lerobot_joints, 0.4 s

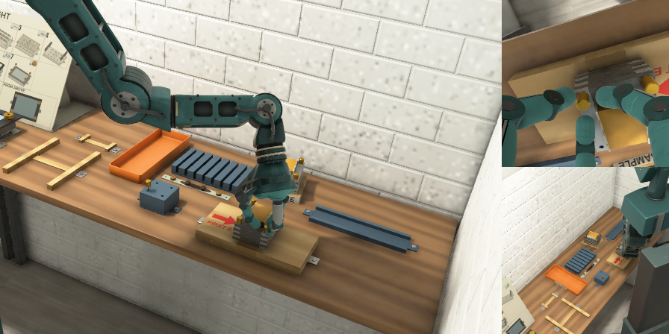R joints 31 23 69 -36 -82 -101, 441 -279 88, 5 4 -100, 29 96 5, 23, tips 0 -20 152, 17 10 152, -17 10 153. Torso joints 811. Base. Camera -199 -975 794, 55 66 -52, 80 -59 9
{"j1.pos": 30.7, "j2.pos": 23.1, "j3.pos": 69.3, "j4.pos": -35.8, "j5.pos": -82.0, "j6.pos": -101.0, "grip.pos": 16, "thumb_x.pos": 0.0, "thumb_y.pos": -19.6, "thumb_z.pos": 152.5, "index_x.pos": 17.3, "index_y.pos": 10.0, "index_z.pos": 152.5, "middle_x.pos": -17.3, "middle_y.pos": 10.0, "middle_z.pos": 152.5, "t1.pos": 811.1, "forward.pos": 0.0, "left.pos": 0.0, "turn_left.pos": 0.0}

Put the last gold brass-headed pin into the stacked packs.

{"j1.pos": 27.0, "j2.pos": 22.0, "j3.pos": 76.3, "j4.pos": -38.1, "j5.pos": -101.6, "j6.pos": -85.2, "grip.pos": 16, "thumb_x.pos": 0.0, "thumb_y.pos": -20.0, "thumb_z.pos": 152.0, "index_x.pos": 16.8, "index_y.pos": 9.9, "index_z.pos": 153.1, "middle_x.pos": -17.2, "middle_y.pos": 10.2, "middle_z.pos": 153.1, "t1.pos": 811.1, "forward.pos": -0.1, "left.pos": 0.0, "turn_left.pos": 0.0}
